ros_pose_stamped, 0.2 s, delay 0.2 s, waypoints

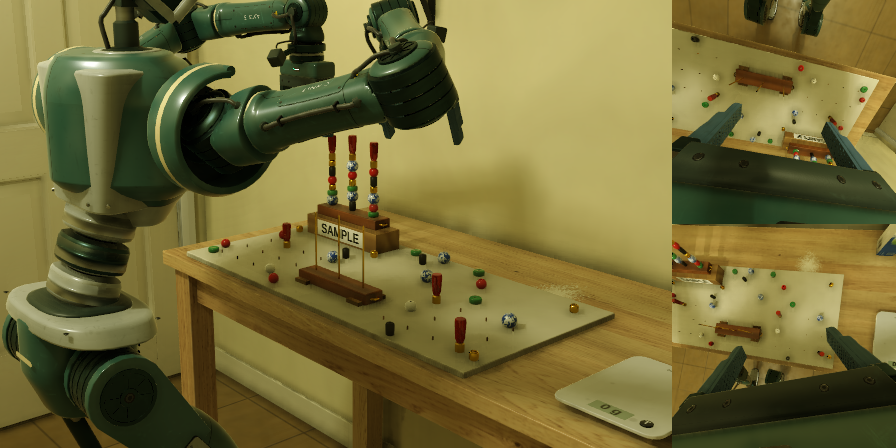R 409 -249 348, 47 17 -87, 35 -94 0, 110. L 413 59 320, 0 0 -100, 0 100 0, 110. Base. Camera -596 -1285 590, 60 75 -26, 78 -63 -1
right_pose: {position: {x: 0.4092, y: -0.2494, z: 0.3478}, orientation: {x: -0.951, y: -0.171, z: -0.256, w: 0.044}}
right_gripper: {position: 0.1100}
left_pose: {position: {x: 0.4126, y: 0.0591, z: 0.3196}, orientation: {x: -0.001, y: 1.000, z: 0.000, w: 0.000}}
left_gripper: {position: 0.1100}
base: {forward: 0.0000, left: 0.0000, turn_left: 0.000}

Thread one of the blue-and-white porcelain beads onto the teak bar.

right_pose: {position: {x: 0.4080, y: -0.2482, z: 0.3477}, orientation: {x: -0.950, y: -0.173, z: -0.256, w: 0.044}}
left_pose: {position: {x: 0.4126, y: 0.0597, z: 0.3196}, orientation: {x: -0.001, y: 1.000, z: 0.000, w: 0.000}}
base: {forward: 0.0094, left: -0.0134, turn_left: 0.010}
